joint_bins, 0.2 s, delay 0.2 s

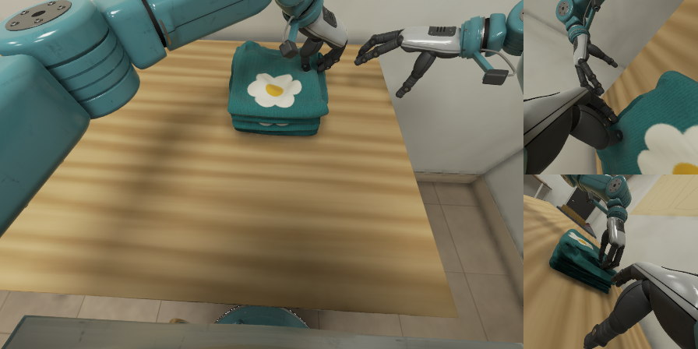R joints 69 36 -29 64 98 -75 -57, 651 -234 879, 12 38 -92, 40 83 39, 96, tips 15 -12 123, 21 106 124, 4 106 125. L joints 100 -1 -82 54 79 -55 -25, 663 -88 891, 30 12 -95, -27 96 3, 17, tips 16 -32 124, 21 -63 125, 4 -65 125. Torso joints 185. Base. Camera 190 3 1221, 51 2 -86, 5 -100 0

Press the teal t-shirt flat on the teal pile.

128 128 128 128 128 128 128 255 128 128 128 128 128 128 128 128 128 128 130 128 130 128 128 129 0 129 123 125 128 132 125 129 131 127 128 128 128 128
